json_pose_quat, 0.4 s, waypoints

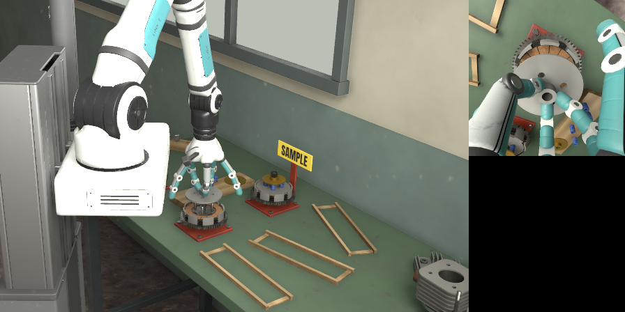R 251 367 122, 0 0 -100, -14 99 0, 20, tips 0 -17 147, 89 -29 145, 10 15 147, -11 15 146, -90 -29 145. Base. Camera 228 -1237 904, 6 92 -39, 100 -5 4
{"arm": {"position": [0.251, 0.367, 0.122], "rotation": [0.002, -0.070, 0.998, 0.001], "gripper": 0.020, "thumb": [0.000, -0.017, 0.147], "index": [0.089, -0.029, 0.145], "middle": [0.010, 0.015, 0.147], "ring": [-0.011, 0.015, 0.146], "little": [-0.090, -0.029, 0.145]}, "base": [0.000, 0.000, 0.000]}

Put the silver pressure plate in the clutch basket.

{"arm": {"position": [0.251, 0.368, 0.113], "gripper": 0.005, "thumb": [0.000, -0.007, 0.142], "middle": [0.005, 0.007, 0.142], "ring": [-0.006, 0.009, 0.142]}}
